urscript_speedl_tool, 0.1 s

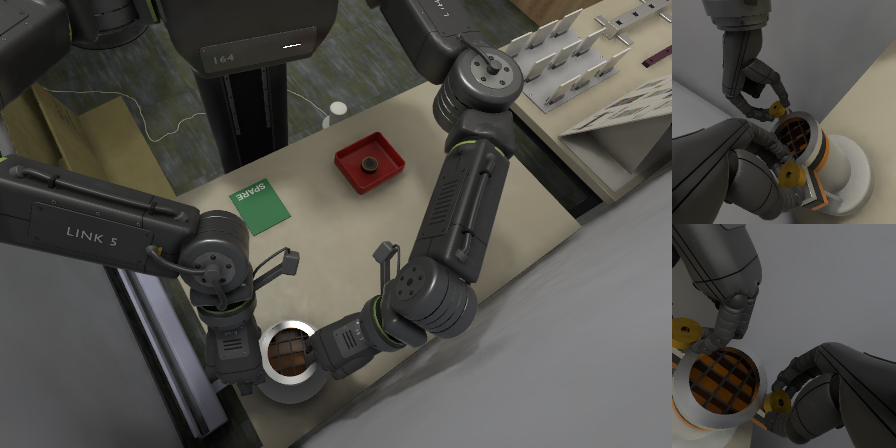R -59 554 47, 0 100 1, 16 1 -99, 19, tips 13 24 104, 20 55 105, 5 56 105, -8 33 49, -18 33 44. L 50 555 67, 1 100 0, 91 -1 41, 18, tips 14 -25 104, 20 -57 105, 5 -54 104, -9 -35 48, -18 -35 43. Base. Camera 722, 9 90 42, 99 -10 0

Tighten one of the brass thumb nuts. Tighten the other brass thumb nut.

speedl(in_tool([0.000, 0.000, 0.000, -0.01, 0.00, 0.03]), a=5) # right
rq_move(244) # right
set_thumb([0.000, 0.000, 0.000]) # right
set_index([0.000, 0.000, 0.000]) # right
set_middle([0.000, 0.000, 0.000]) # right
set_ring([0.000, 0.000, 0.000]) # right
set_little([0.000, 0.000, 0.000]) # right
speedl(in_tool([0.000, 0.000, 0.000, 0.02, -0.02, 0.01]), a=5) # left
rq_move(245) # left
set_thumb([0.000, 0.000, 0.000]) # left
set_index([0.000, 0.000, 0.000]) # left
set_middle([0.000, 0.000, 0.000]) # left
set_ring([0.000, 0.000, 0.000]) # left
set_little([0.000, 0.000, 0.000]) # left
set_base([0.000, 0.000, 0.00])
